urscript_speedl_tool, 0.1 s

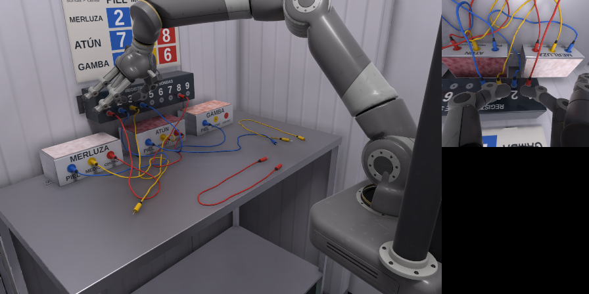R -288 271 1030, -38 89 26, -68 -8 -73, 17, tips 0 -21 158, 30 122 159, 0 19 160, -30 122 159. Base. Camera 475, -1 39 92, 100 2 0

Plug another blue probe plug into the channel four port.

speedl(in_tool([0.000, 0.003, 0.097, 0.08, 0.00, -0.05]), a=5)
rq_move(227)
set_thumb([0.000, 0.000, 0.000])
set_index([0.000, 0.000, 0.000])
set_middle([0.000, 0.000, 0.000])
set_ring([0.000, 0.000, 0.000])
set_base([0.000, 0.000, 0.00])
